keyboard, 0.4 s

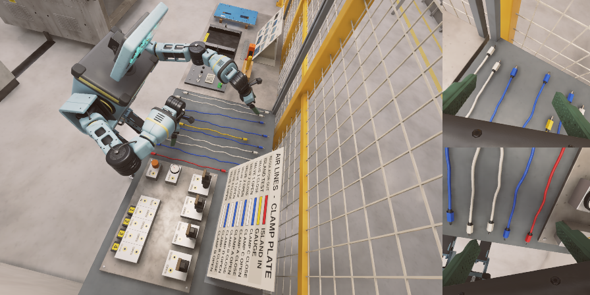R -156 925 621, -17 98 -6, 26 -1 -96, 110. L 295 885 836, 61 79 6, 9 0 -100, 110. Base. Camera 1062, 10 85 52, 99 -11 0

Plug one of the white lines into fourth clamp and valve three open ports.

B 33 -2 -6.4
